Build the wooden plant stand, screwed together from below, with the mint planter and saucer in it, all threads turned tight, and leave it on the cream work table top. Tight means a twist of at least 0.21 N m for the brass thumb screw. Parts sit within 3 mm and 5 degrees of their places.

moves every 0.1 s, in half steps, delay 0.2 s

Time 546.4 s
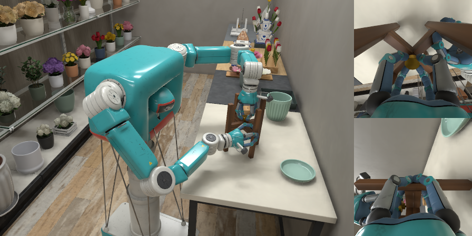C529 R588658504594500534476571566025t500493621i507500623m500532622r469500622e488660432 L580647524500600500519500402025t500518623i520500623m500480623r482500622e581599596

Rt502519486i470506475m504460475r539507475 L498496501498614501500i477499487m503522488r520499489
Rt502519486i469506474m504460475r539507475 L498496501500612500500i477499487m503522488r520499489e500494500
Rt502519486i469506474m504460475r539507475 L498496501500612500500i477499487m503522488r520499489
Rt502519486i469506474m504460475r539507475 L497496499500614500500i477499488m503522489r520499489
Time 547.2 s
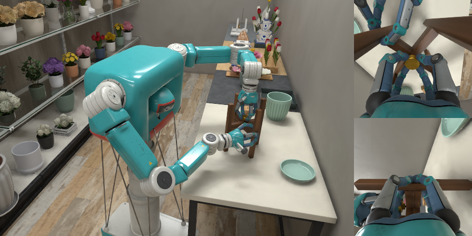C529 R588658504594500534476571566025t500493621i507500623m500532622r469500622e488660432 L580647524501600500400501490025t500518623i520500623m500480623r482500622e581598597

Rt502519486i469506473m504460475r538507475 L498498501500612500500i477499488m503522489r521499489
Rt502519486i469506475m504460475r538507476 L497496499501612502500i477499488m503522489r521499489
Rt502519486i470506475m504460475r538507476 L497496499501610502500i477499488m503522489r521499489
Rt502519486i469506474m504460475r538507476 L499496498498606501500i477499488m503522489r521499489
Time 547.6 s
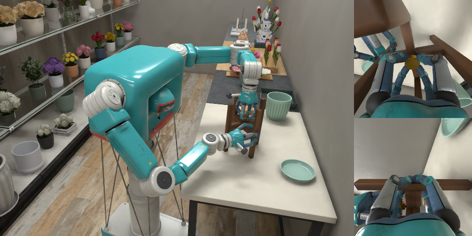C529 R588658504594500534476571566025t500493621i507500623m500532622r469500622e488660432 L580647524501600500426500567025t500518623i520500623m500480623r482500623e581599597

Rt502519486i468506472m504460475r538507476 L497496499498582501500i477499488m503522489r521499489
Rt502519486i468506473m504460475r538507476 L497496499500540500500i477499488m503522489r521499489
Rt502519486i469506474m504460475r538507476 Li477499487m503522488r521499488
Rt502519486i469506474m504460475r538507476 Li477499487m503522488r521499488
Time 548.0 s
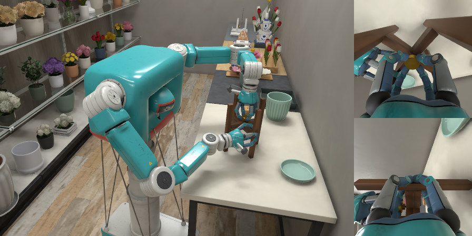C529 R588658504594500535476571566025t500493621i507500623m500532622r469500622e488660432 L580647524500600500483500599025t500518623i520500623m500480623r482500623e581599597

Rt502519486i468506473m504460475r538507476 Li477499488m503522489r520499489
Rt502519486i468506473m504460475r538507476 L498498501500498500500t500492497i488499495m502512495r511499495
Rt502519486i469506473m504460475r538507476 L498498501500494500500t500501500i499500500m500501500r501500500
Rt502519486i470506475m504460475r538507476 L498498501500468500500t500501500i501500500m500499500r499500500
Rt502519486i470506475m504460475r538507476 L499498498500428500500t500502500i502500500m500497500r497500500
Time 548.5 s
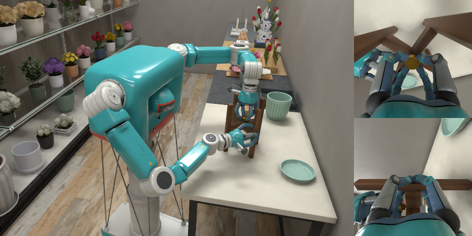C529 R587658504594500535476571566025t500493621i507500623m500532622r469500622e488660432 L580647524500600500483500599026t500519623i521500623m500480623r482500623e581599597

Rt502519486i469506474m504460475r538507476 L499498498500400500500t500503499i503500499m500496499r497500499
Rt502519486i469506473m504460475r538507476 L498498501500390500500m500497500r497500500e499494503
Rt502519486i469506474m504460475r538507476 L498496501502386499500
Rt502519486i469506474m504460475r538508476 L498496501502386499500t500501500r497500500
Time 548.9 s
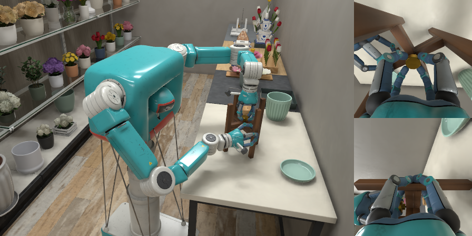C529 R587658504594500535476571566025t500493621i507500623m500532622r469500622e488660432 L580647524500600500434500575033t500523623i524500623m500477623r479500623e581599597

Rt502519486i469506474m504460475r538508476 L498498501499388498500m500499500
Rt502519486i470506475m504460475r538508476 L498498501499388498500t500502501i500500501r498500500
Rt502519486i470506475m504460475r538508476 L497496502500388500500
Rt502519486i469506474m504460475r538508476 L497496499500388500500
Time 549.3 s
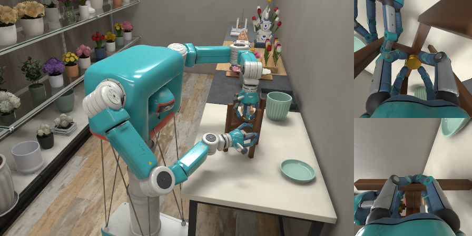C529 R588658504594500535476571566025t500493621i507500623m500532622r469500622e488660432 L580647524500600500400500501035t500524623i525500622m500475623r476500623e581599597

Rt502519486i469506474m504460475r538508476 L498498501500388500500
Rt502519486i469506474m504460475r538508476 L498498501500388500500
Rt502519486i469506475m504460475r538508476 L498498501500388500500
Rt502519486i469506475m504460475r538508476 L498496501502386499500
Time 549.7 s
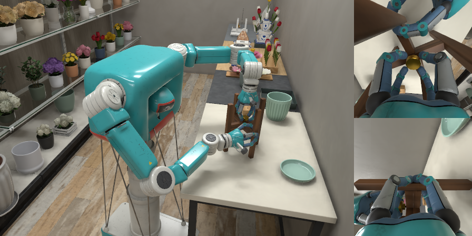C529 R588658504594500535476571566025t500493621i507500623m500532622r469500622e488660432 L580647524500600500432500427037t500525623i525500623m500475623r475500623e581599597

Rt502519486i469506474m504460475r538508476 L498496501502386499500e501492497
Rt502519486i469506475m504460475r538508476 L497496499500388500500
Rt502519486i470506475m504460475r538508476 L498498501499388498500
Rt502519486i470506475m504460475r538508476 L498498501499388498500
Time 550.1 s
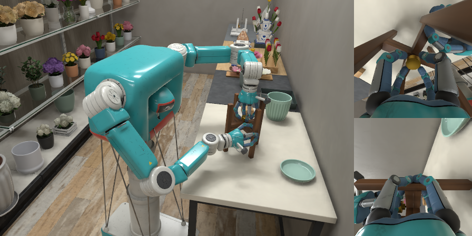C529 R588658504594500535476571566025t500493621i507500623m500532622r469500622e488660432 L580647524500600501509501400037t500525623i525500623m500475623r475500623e581598597

Rt502519486i469506474m504460475r538508476 L498496501500388500500
Rt502519486i469506474m505460475r538508476 L497496499500388500500
Rt502519487i469506475m505460475r538508477 L497496499502386499500i501500500
Rt502519486i470506475m505460475r538508476 L498498501502386499500
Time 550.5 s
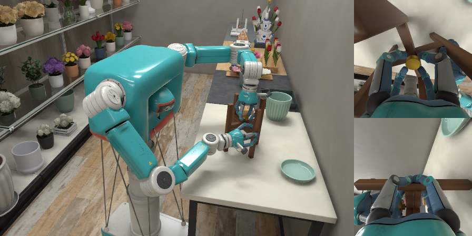C529 R588658504594500534476571566025t500493621i507500623m500532622r469500622e488660432 L580647524500600500580500440037t500525623i525500623m500475623r475500623e581598597

Rt502519487i469506475m505460475r538508477 L498498501500388500500
Rt502519486i469506474m505460475r538508476 L498498501500388500500
Rt502519486i469506474m505460475r538508476 L498496501500388500500
Rt502519487i469506475m505460475r538508477 L498496501500388500500e500492500
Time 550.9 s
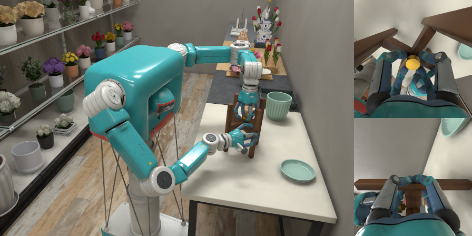C529 R588658504594500534476571566025t500493621i507500623m500532622r469500622e488660432 L580647524500600500598500519037t500525623i526500623m500475623r475500623e581598597

Rt502519487i470506475m505460475r538508477 L498496501500396500500
Rt502519486i470506475m505460475r538508476 L497496499500412500500
Rt502519487i469506475m505460475r538508477 L497498499500440500500
Rt502519486i469506474m505460475r538508476 L498498501500474500500
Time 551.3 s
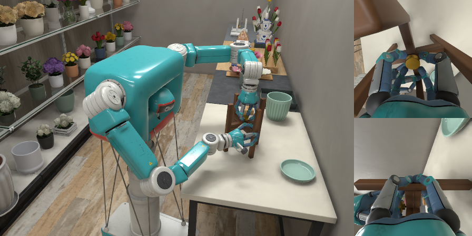C529 R588658504594500535476571566025t500493621i507500623m500532622r469500622e488660432 L580647524500600500556500583037t500525623i526500623m500475623r475500623e581597597

Rt502519486i469506474m505460475r538508476 L498498501500494500500
Rt502519487i469506475m505460475r538508477
Rt502519487i470506475m505460475r538508477
Rt502519487i469506475m505460475r538508477 L498498501500504500500t500494500i495500500m500504500r504500500
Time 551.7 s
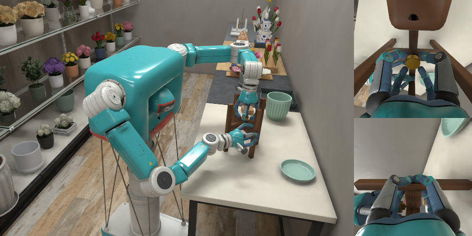C529 R588658504594500534476571566025t500493621i507500623m500532622r469500622e488660432 L580647524500600500539500592037t500525623i526500623m500475623r475500623e581597597

Rt502519486i469506474m505460475r538508477 L497498499500508500500
Rt502519487i469506475m505460475r538508477 L496498501500534500500t500494500i495500500m500504500r504500500
Rt502519487i469506475m505460475r538508477 L496498501500576500500t500498499i494500499m500504500r504500500
Rt502519487i469506475m505460475r538508477 L497498499499602498500t500499499m500505500r499500500
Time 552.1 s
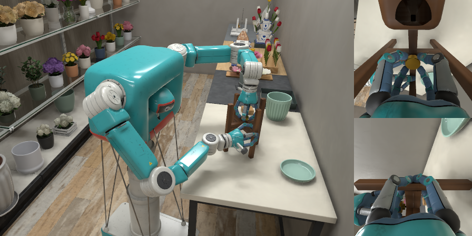C529 R588658504594500534476571566025t500493621i507500623m500532622r469500622e488660432 L580647524500600500544500590030t500521624i522500623m500478623r478500623e581598597

Rt502519487i469506475m505460475r538508477 L499498498499610498500t500498499i499500499m500501499r501500499
Rt502519487i470506475m505460475r538508477 L498498501500612500500t500491497i491500496m500508496r510500496
Rt502519486i470506475m505460475r538508477 L498498501500614500500t500486494i484500492m500514492r517500492
Rt502519487i469506475m505460475r538508477 L497496499500614500500i484500492m500515493
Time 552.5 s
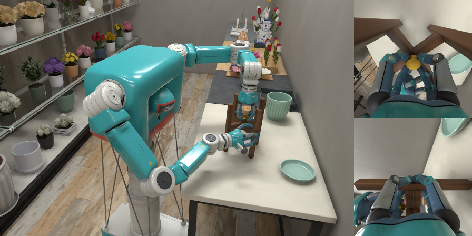C529 R588658504594500534476571566025t500493621i507500623m500532622r469500622e488660432 L579647524500600500593500536028t500521623i520500623m500480623r478500623e581598597

Rt502519486i469506474m505460475r538508477 L497496499500612500500
Rt502519487i469506474m505460475r538508477 L497496499500612500500t500487494i484500492m500515493
Rt502519486i469506474m505460475r538508477 L498496501500612500500i483500492r516500493
Rt502519486i469506474m505460475r538508477 L498496501500614500500m500516493
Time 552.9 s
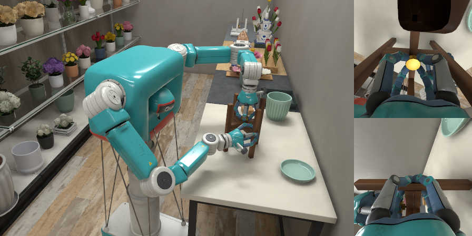C529 R587658504594500535476571566025t500493621i507500623m500532622r469500622e488660432 L579647524500600501589500455025t500519623i519500622m500480622r480500622e581599597

Rt502519486i469506474m505460475r538508477 L498496501498614501500r517500492
Rt502519486i469506474m505460475r538508477 L497496499498612501500t500486494i482500492m500517492
Rt502519487i469506474m505460475r538508477 L497496499500612500500t500486493i482500491r518500491e500494500
Rt502519487i469506474m505460475r538508477 L497496499500612500500m500518491
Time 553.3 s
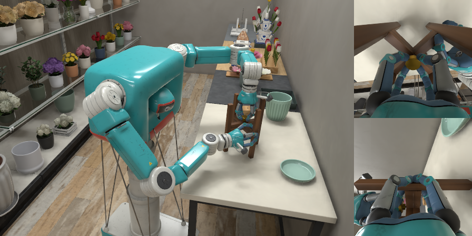C529 R587658504594500535476571566025t500493621i507500623m500532622r469500622e488660432 L579647524500600500526500404025t500519623i519500622m500480622r480500622e581599597

Rt502519487i469506474m505460475r537508477 L498496501500612500500t500485493i481501491
Rt502519486i469506474m505460475r537508477 L498496501500612500500i481501490r519501490
Rt502519486i469506474m505460475r537508477 L498496501500612500500t500485492i480501490m500519490
Rt502519486i469506474m505460475r537508477 L498496501500614500500
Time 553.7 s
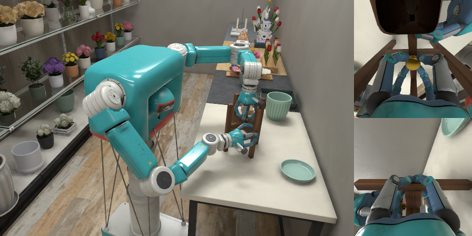C529 R587658504594500535476571566025t500493621i507500623m500532622r469500622e488660432 L580647524500600500447500415025t500519623i519500623m500480622r480500622e581598597

Rt502519486i469506474m505460475r537508477 L498496501500614500500t500484492i480501489m500520490r520501490
Rt502519487i470506475m505460475r537508477 L498496501500614500500i479501489r521501489
Rt502519487i470506475m505460475r537508477 L497496499500612500500i479501489m500521489r521501489
Rt502519487i469506474m505460475r537508477 L497496499500612500500i479501489r521501489
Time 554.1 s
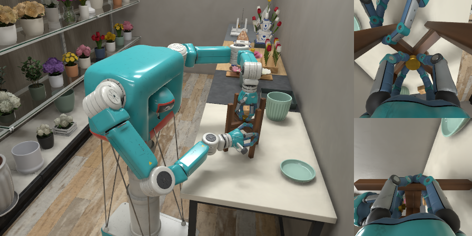C529 R588658504594500534476571566025t500493621i507500623m500532622r469500622e488660432 L580647524500600500401500483025t500519623i519500623m500481622r480500622e581599597

Rt502519486i469506473m505460474r537508477 L498496501500612500500
Rt502519486i469506474m505460475r537508477 L498496501500612500500
Rt502519486i470506475m505460475r537508477 L498496501500612500500
Rt502519486i470506475m505460474r537508477 L497496499500602500500
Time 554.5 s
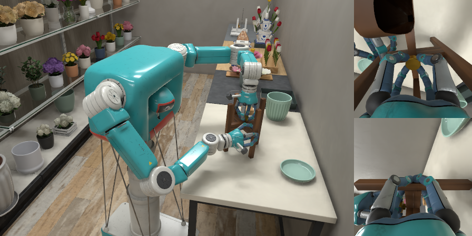C529 R588658504594500534476571566025t500493621i507500623m500532622r469500622e488660432 L580647524500600500421500561025t500519623i519500623m500481622r480500622e581599597

Rt502519487i469506475m505460475r537508478 L497496499500584500500
Rt502519487i469506474m505460475r537508478 L498496501500558500500
Rt502519487i469506474m505460475r537508478 L498496501500526500500
Rt502519487i470506475m505460475r537508478
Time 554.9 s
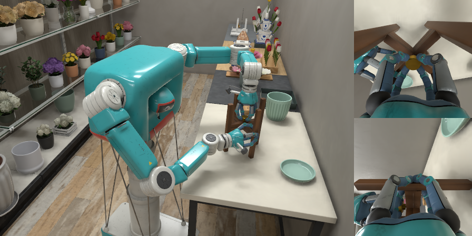C529 R588658504594500534476571566025t500493621i507500623m500532622r469500622e488660432 L579647524500600500478500598025t500519623i519500623m500481622r480500622e581599597

Rt502519486i470506475m505460474r537508477
Rt502519487i470506475m505460475r537508478 L497494499500500500500
Rt502519487i469506475m505460475r537508478 L497494499500498500500t500491496i489501495m500511495r511501495
Rt502519486i469506473m505460474r537509477 L498496501500494500500t500499500i499500500m500501500r501500500
Rt502519487i469506474m505460475r537509478 L498496501500470500500t500501500i501500500m500499500r499500500
Rt502519487i470506476m505460475r537509478 L498496501500428500500t500502500i502500500m500497500r498500500
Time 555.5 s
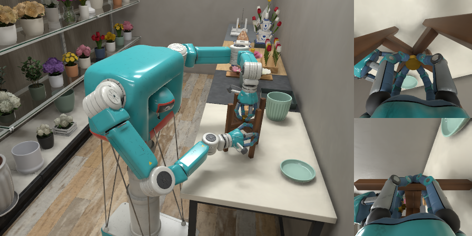C529 R588658504594500534476571566025t500493621i507500623m500532622r469500622e488660432 L579647524500600500484500599025t500519623i519500623m500481622r480500622e581599597

Rt502519487i470506476m505460475r537509478 L498496501499398498500t500503499i503500499m500497499r497500499
Rt502519487i469506474m505460475r537509478 L498498501502388499500m500497500r497500500e501494497
Rt502519487i469506474m505460475r537509478 L498498501500388500500t500503500i503500500m500499500r498500500
Rt502519487i469506475m505460475r537509478 L499498498500388500500t500502500m500499500
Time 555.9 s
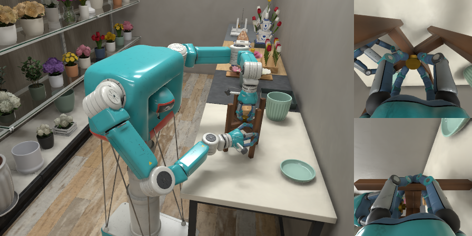C529 R588658504594500535476571566025t500493621i507500623m500531622r469500622e488660432 L579647524500600500441500581031t500522623i522500623m500478622r478500623e581599597

Rt502519487i470506475m505460475r537509478 L498496501500388500500m500499500
Rt502519487i469506475m505460475r537509478 L498496501502388499500m500499501r499500501
Rt502519487i469506474m505460475r537509478 L498498501502388499500m500499501
Rt502519486i469506474m505460475r537509478 L497498499499386498500
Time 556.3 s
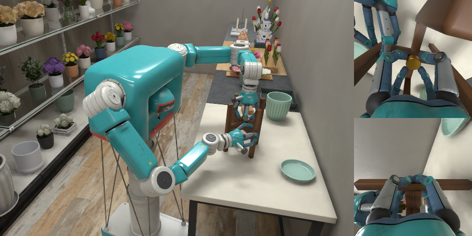C529 R588658504594500535476571566025t500493621i507500623m500531622r469500622e488660432 L579647523500600500401500511035t500525623i524500623m500476622r476500623e581599597

Rt502519487i469506475m505460475r537509478 L498498501499386498500i501500500
Rt502519487i470506475m505460475r537509478 L498496501500388500500
Rt502519487i469506475m505460475r537509478 L498496501500388500500
Rt502519486i469506474m505460475r537509478 L498498501500388500500
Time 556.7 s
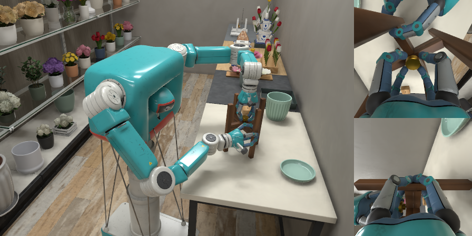C529 R588658504594500535476571566025t500493621i507500623m500531622r469500622e488660432 L579647524500600500425500433036t500525623i524500623m500475623r475500623e581599597

Rt502519487i469506475m505460475r537509478 L498498501500388500500e500494500
Rt502519487i470506475m505460475r537509478 L498496501500386500500
Rt502519487i470506475m505460475r537509478 L498496501502386499500
Rt502519486i469506474m506460475r537509478 L497496499502388499500
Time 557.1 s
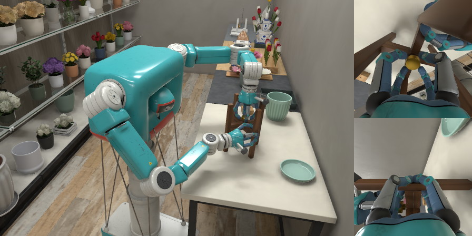C529 R588658504594500535476571566025t500493621i507500623m500531622r469500622e488660432 L580647524500600500488500401036t500525623i525500623m500475623r475500623e581599597

Rt502519487i469506474m506460475r537509478 L497498499502388499500
Rt502519486i469506474m506460475r537509478 L498498501499388498500
Rt502519487i469506475m506460475r537509478 L498498501499388498500
Rt502519487i470506475m506460475r537509478 L498496501500388500500
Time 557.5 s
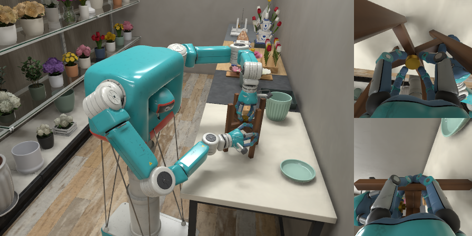C529 R588658504594500535476571566025t500493621i507500623m500531622r469500622e488660432 L579647524500600501573501432036t500525623i525500623m500475623r475500623e581598596

Rt502519486i469506474m506460475r537509478 L497496499500388500500
Rt502519486i469506474m506460475r537509478 L497496499500386500500
Rt502519486i469506474m506460475r537509478 L498498501500386500500
Rt502519487i470506475m506460475r537509478 L498498501500388500500
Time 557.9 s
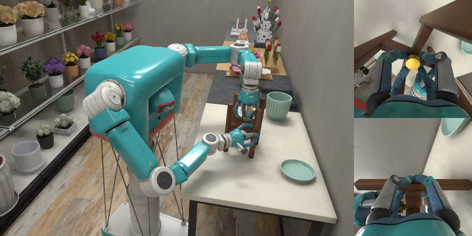C529 R588658504594500535476571566025t500493621i507500623m500531622r469500622e488660432 L580647524500600500600500508036t500525623i525500623m500475623r475500623e581598597

Rt502519487i470506475m506460475r537509478 L498496501502398499500e500492500
Rt502519486i469506474m506460475r537509478 L498496501502414499500
Rt502519486i469506473m506460475r537509478 L498496501500442500500
Rt502519486i470506475m506460475r537509478 L498500501500474500500
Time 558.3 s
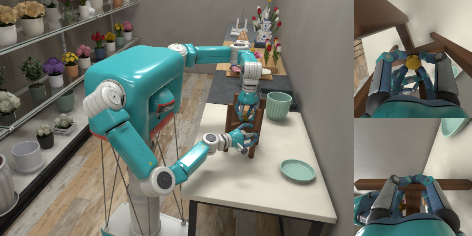C529 R588658504594500535476571566025t500493621i507500623m500531622r469500622e488660432 L579647524500600500563500578036t500525623i525500623m500475623r475500623e581598597

Rt502519487i470506475m506460475r537509478 L498498501
Rt502519487i470506475m506460475r537509478
Rt502519486i469506474m506460475r537509478 L497496499500500500500
Rt502519486i469506474m506460475r537509478
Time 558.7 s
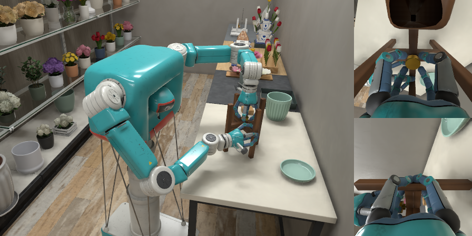C529 R588658504594500535476571566025t500493621i507500623m500531622r469500622e488660432 L580647524500600501540499592036t500525623i525500623m500475623r475500623e581598597

Rt502519486i469506474m506460474r537509478
Rt502519486i469506474m506460474r537509478 L498498501500504500500t500495500i496500500m500505500r506500500
Rt502519487i470506475m506460475r537509479 L498498501500508500500
Rt502519487i470506475m506460475r537509479 L498498501500534500500t500495500i496500500m500506500r506500500
Rt502519486i469506474m506460475r537509478 L498498501500574500500t500501500i496500501m500506500r506500500
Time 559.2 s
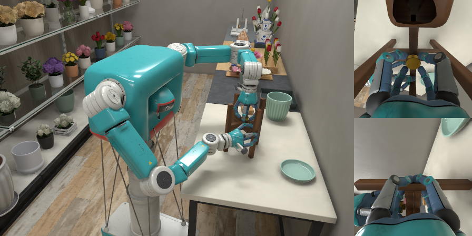C529 R588658504594500535476571566025t500493621i507500623m500531622r469500622e488660432 L579647523500600501541499591035t500524623i525500623m500476623r476500624e581598596

Rt502519486i469506473m506460474r537509478 L498498501498602501500t500501499i496500500m500501499r501500499
Rt502519486i469506474m506460475r537509478 L498498501498612501500t500495498i495500498m500506497r507500497
Rt502519487i470506475m506460475r537509479 L498498501500612500500t500488495i487500493m500515492r515500492
Rt502519486i470507475m506460474r537509478 L498498501500612500500t500487495i484500492m500518491r519500491
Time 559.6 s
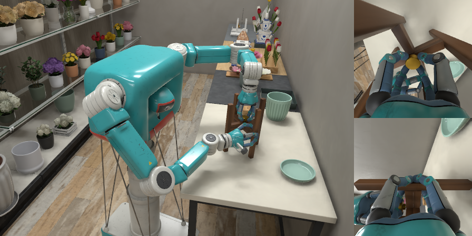C529 R587658504594500535476571566025t500493621i507500623m500531622r469500622e488660432 L580647523500600500584500554029t500522623i521500624m500480624r480500624e581598597

Rt502519486i469506474m506460474r537509478 L498496501500612500500
Rt502519486i469506474m506460474r536509478 L498496501500612500500m500517492r517500492
Rt502519487i470507476m506460475r537509479 L498496501500614500500
Rt502519487i470507476m506460475r536509479 L498496501500614500500
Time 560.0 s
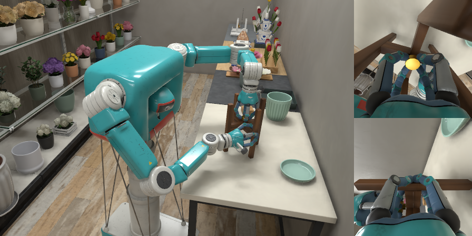C529 R588658504594500534476571566025t500493621i507500623m500531622r469500622e488660432 L580647524500600501599500485025t500519622i520500623m500481623r481500623e581598597

Rt502519487i470506475m506460475r536509479 L498496501498612501500
Rt502519486i469506474m506460474r536509478 L497496499498612501500
Rt502519487i469506474m506460475r536509479 L497496499500612500500
Rt502519487i469506475m506460475r536509479 L497496499500614500500
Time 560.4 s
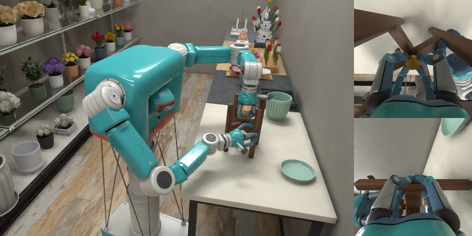C529 R588658504594500534476571566025t500493621i507500623m500531622r469500622e488660432 L580647524500600500546500411025t500519622i520500623m500481623r481500623e581599597

Rt502519487i470506475m506460475r536509479 L498496501500614500500
Rt502519487i469506474m506460475r536509479 L498496501498612501500
Rt502519487i469506474m506460475r536509479 L498496501498612501500
Rt502519487i469506474m506460475r536509479 L498496501500612500500
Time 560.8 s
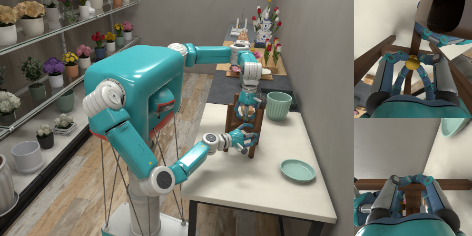C529 R588658504594500534476571566025t500493621i507500623m500531622r469500622e488660432 L580647524500600501465501407025t500519623i520500623m500481623r481500623e581599596

Rt502519487i469506475m506460475r536509479 L499496498500614500500e501494497
Rt502519487i470506475m506460475r536509479 L499496498500614500500
Rt502519487i469506474m506460475r536509479 L497496499500612500500t500488495i484499493m500518492r518499491
Rt502519487i469506474m506460475r536509479 L498496501500612500500t500486494i482499491m500520490r521499489
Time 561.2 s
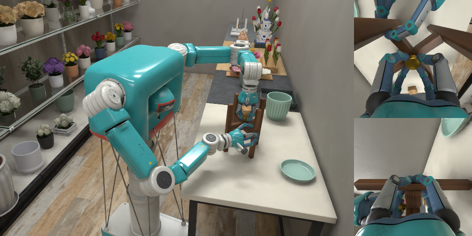C529 R588658504594500534476571566025t500493622i507500623m500531622r469500622e488660432 L580647524500600501407500463025t500519623i520500623m500481623r481500623e581599597

Rt502519487i469506474m506460475r536509479 L497496499498612501500t500485493i480499490m500522489r523499488
Rt502519487i469506474m506460475r536509479 L497496499498612501500t500484492i479499489m500523487r523499487
Rt502519487i469506474m506460475r536509479 L497496499500612500500i479499489r523499487
Rt502519487i469506474m506460475r536509479 L498496501500614500500i479499489r523499487
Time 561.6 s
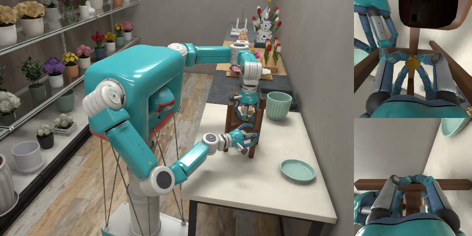C529 R588658504594500534476571566025t500493622i507500623m500531622r469500622e488660432 L580647524500600500410500544025t500519623i520500623m500481623r481500623e581599597

Rt502519486i469506474m506460475r536509479 L497496499500604500500
Rt502519486i469506474m506460475r536509479 L498496501500584500500
Rt502519486i469506474m506460475r536509479 L497496499500556500500i479499489r523499487
Rt502519487i469506474m506460475r536509479 L498496501500526500500i479499489r523499487
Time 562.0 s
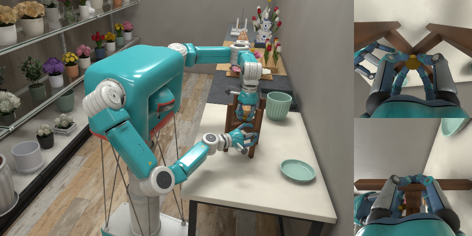C529 R587658504594500535476571566025t500493621i507500623m500531622r469500622e488660432 L579647524500600501467500594025t500519623i520500623m500481623r482500623e581599597

Rt502519487i469506474m506460475r536510479 Li479499489r523499487
Rt502519487i469506474m506460475r536510479 Li479499489r523499487
Rt502519486i469506474m506460475r536510479 L497496499i480499489r523499487
Rt502519486i469506474m506460475r536510479 L497496499500498500500t500492497i489499496m500512495r512499495
Rt502519486i469506474m506460475r536510479 L497496499500494500500t500499500i499500500m500501500r501500500
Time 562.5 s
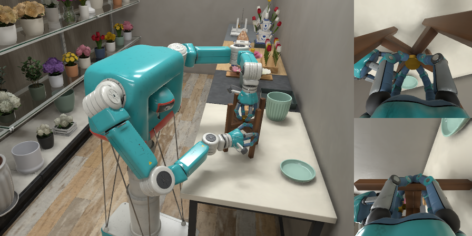C529 R587658504594500535476571566025t500493621i507500623m500531622r469500622e488660432 L580648524500600501485499599025t500519623i520500623m500481623r482500623e581599597

Rt502519487i469506474m506460475r536510479 L498496501499470498500t500501500i501500500m500499500r499500500
Rt502519486i469506473m506460475r536510479 L498496501499428498500t500502500i502500500m500497500r498500500
Rt502519486i469506473m506460475r536510479 L498496501500398500500t500503499i503500499m500497499r497500499
Rt502519486i469506474m506460475r536510479 L498498501500388500500t500503499i503500499
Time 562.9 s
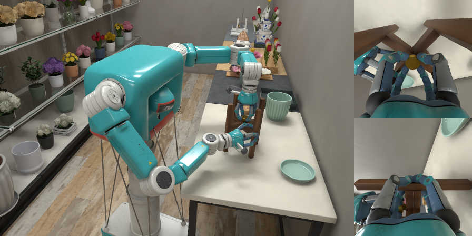C529 R588658504594500535476571566025t500493621i507500623m500531622r469500622e488660432 L580647524501600500469500595029t500521623i522500623m500479624r480500624e581599596

Rt502519486i469506474m506460475r536510479 L498498501500388500500i502500500m500497500r496500500e500494500
Rt502519487i469506474m506460475r536510479 L498498501500388500500t500501500r497500500
Rt502519487i469506474m506460475r536510479 L498496501500386500500
Rt502519487i469506474m506460475r536510479 L498496501500388500500t500501501
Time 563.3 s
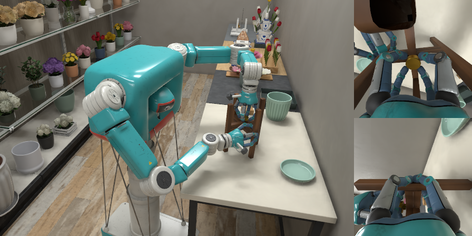C529 R588658504594500535476571566025t500493621i507500623m500531622r469500622e488660432 L580647524500600500409500542035t500524622i524500623m500476623r476500623e581599597

Rt502519486i469506473m506460474r536510479 L498496501500388500500
Rt502519486i469506473m506460475r536510479 L498498501502388499500
Rt503519487i469506474m506460475r536510480 L498498501502386499500
Rt503519486i469506474m506460475r536510479 L497498499499388498500
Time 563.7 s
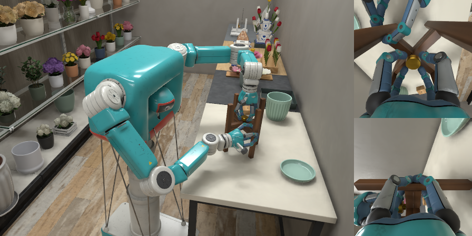C529 R588658504594500535476571566025t500493621i507500623m500531622r469500622e488660432 L580647524500600500408500461036t500525623i525500623m500475623r475500623e581599597

Rt503519486i469506473m506460474r536510479 L497496499499388498500
Rt503519486i469506473m506460474r536510479 L498496501500388500500
Rt503519486i469506474m506460475r536510479 L498496501500388500500
Rt503519486i469506474m506460475r536510479 L498498501500388500500e500494500
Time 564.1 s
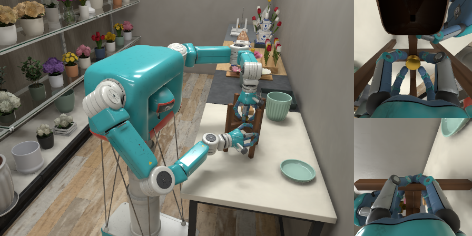C529 R588658504594500535476571566025t500493621i507500623m500531622r469500622e488660432 L580647524500600500467500405037t500525623i525500623m500475623r475500623e581599597

Rt503519487i469506474m506460475r536510480 L498498501502386499500
Rt503519486i469506474m506460475r536510479 L498496501502386499500
Rt503519487i469506474m506460475r536510480 L497496499500388500500
Rt503519487i469506474m506460475r536510480 L497498499499388498500
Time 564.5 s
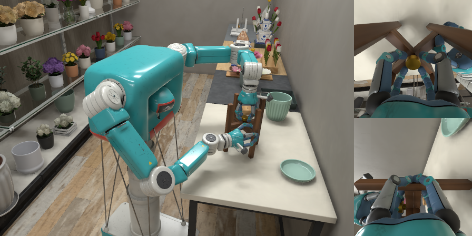C529 R588658504594500535476571566025t500493621i507500623m500531622r469500622e488660432 L580647524500600500539500408037t500525623i525500623m500475623r475500623e581598597

Rt503519487i469506474m506460475r536510480 L498498501499388498500
Rt503519487i469506474m507460475r536510480 L498496501500388500500
Rt503519486i469506473m507460474r536510479 L498496501500388500500
Rt503519487i469506474m507460475r536510480 L497498499500388500500
